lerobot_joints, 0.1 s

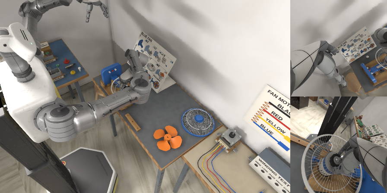R joints 78 11 -76 67 115 -90 -103, 543 97 935, 0 1 -100, -99 16 0, 30, tips 13 19 134, 17 83 135, 6 47 79, -11 44 70. L joints 45 87 -8 130 84 -93 53, 528 386 1314, 0 0 -100, -100 0 0, 104, tips 9 10 133, 25 -112 135, 7 -113 135, -11 -113 131. Torso joints 814. Base. Camera 122 -718 1959, 36 52 -77, 83 -56 1
{"right_j1.pos": 77.6, "right_j2.pos": 10.7, "right_j3.pos": -75.5, "right_j4.pos": 66.5, "right_j5.pos": 114.5, "right_j6.pos": -90.1, "right_j7.pos": -103.0, "right_grip.pos": 29, "right_thumb_x.pos": 13.4, "right_thumb_y.pos": 18.7, "right_thumb_z.pos": 133.8, "right_index_x.pos": 16.7, "right_index_y.pos": 83.4, "right_index_z.pos": 135.5, "right_middle_x.pos": 6.4, "right_middle_y.pos": 46.8, "right_middle_z.pos": 79.1, "right_ring_x.pos": -10.6, "right_ring_y.pos": 43.8, "right_ring_z.pos": 69.8, "left_j1.pos": 44.9, "left_j2.pos": 87.4, "left_j3.pos": -7.9, "left_j4.pos": 130.1, "left_j5.pos": 84.3, "left_j6.pos": -92.8, "left_j7.pos": 52.8, "left_grip.pos": 100, "left_thumb_x.pos": 8.8, "left_thumb_y.pos": 9.9, "left_thumb_z.pos": 133.1, "left_index_x.pos": 24.9, "left_index_y.pos": -112.5, "left_index_z.pos": 134.8, "left_middle_x.pos": 6.5, "left_middle_y.pos": -112.6, "left_middle_z.pos": 135.3, "left_ring_x.pos": -11.4, "left_ring_y.pos": -113.3, "left_ring_z.pos": 131.3, "t1.pos": 814.1, "forward.pos": 0.0, "left.pos": 0.0, "turn_left.pos": 0.0}

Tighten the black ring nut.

{"right_j1.pos": 76.3, "right_j2.pos": 14.0, "right_j3.pos": -74.9, "right_j4.pos": 71.3, "right_j5.pos": 114.1, "right_j6.pos": -83.7, "right_j7.pos": -92.8, "right_grip.pos": 14, "right_thumb_x.pos": 13.3, "right_thumb_y.pos": 27.6, "right_thumb_z.pos": 133.0, "right_index_x.pos": 17.4, "right_index_y.pos": 72.5, "right_index_z.pos": 134.5, "right_middle_x.pos": 6.4, "right_middle_y.pos": 46.8, "right_middle_z.pos": 75.1, "right_ring_x.pos": -10.6, "right_ring_y.pos": 43.8, "right_ring_z.pos": 66.8, "left_j1.pos": 45.0, "left_j2.pos": 87.3, "left_j3.pos": -8.0, "left_j4.pos": 130.1, "left_j5.pos": 84.3, "left_j6.pos": -92.8, "left_j7.pos": 52.8, "left_grip.pos": 100, "left_thumb_x.pos": 8.8, "left_thumb_y.pos": 9.9, "left_thumb_z.pos": 133.1, "left_index_x.pos": 24.9, "left_index_y.pos": -112.5, "left_index_z.pos": 134.8, "left_middle_x.pos": 6.5, "left_middle_y.pos": -112.6, "left_middle_z.pos": 135.3, "left_ring_x.pos": -11.4, "left_ring_y.pos": -113.3, "left_ring_z.pos": 131.3, "t1.pos": 814.1, "forward.pos": 0.0, "left.pos": 0.0, "turn_left.pos": 0.0}
